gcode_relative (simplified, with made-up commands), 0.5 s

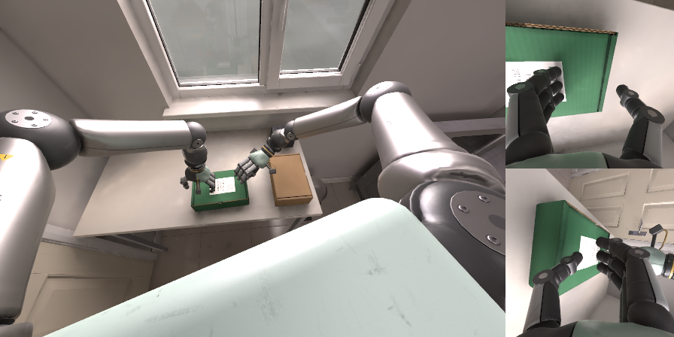R 483 -119 122, -23 83 -50, -13 49 86, 20, tips 0 -20 145, 23 18 146, 0 18 146, -23 18 146. L 523 66 102, 5 19 -98, 23 95 20, 84, tips 0 52 145, 23 -50 147, 0 -50 146, -23 -50 146. Base. Head -21 56. Camera 120 -27 760, 51 -20 -84, -36 -93 0

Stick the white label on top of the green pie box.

T1 G91 G1 X-0.7 Y-0.3 Z-14.7 A-2.7 B-1.5 C-7.6 S20.5
T2 G91 G1 X0.0 Y0.0 Z0.0 A0.0 B0.0 C0.0 S84.9
